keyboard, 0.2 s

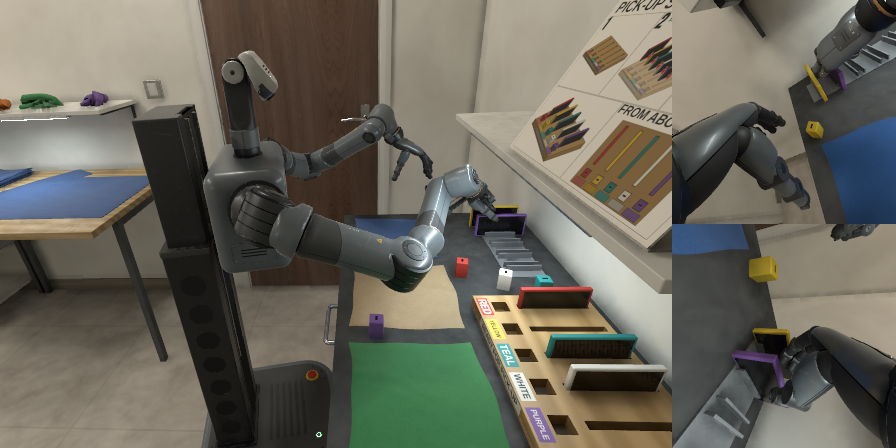R 446 499 1018, 71 70 -3, 6 -1 100, 35, tips 17 21 124, 26 72 125, 6 72 125, -13 40 67. L 235 427 1186, 0 100 0, -99 0 -15, 96, tips 17 13 122, 29 -106 123, 6 -107 125, -18 -107 121. Base. Camera 1379, -2 45 89, 100 5 0

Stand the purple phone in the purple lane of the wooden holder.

R> d9 f11 s1 x1
